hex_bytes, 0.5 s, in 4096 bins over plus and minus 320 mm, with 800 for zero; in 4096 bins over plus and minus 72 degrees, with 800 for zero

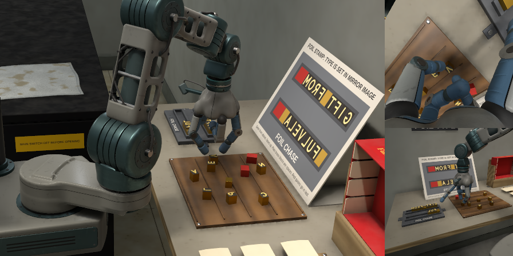R 86 712 1422, 0 100 0, 97 0 24, 26, tips 0 -23 157, 125 0 136, 0 22 157, 24 0 98. Base. Camera 758, 2 42 91, 100 -5 0

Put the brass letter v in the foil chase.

8008008777FF80181CD7F800800800800800800800800800800800800800800800
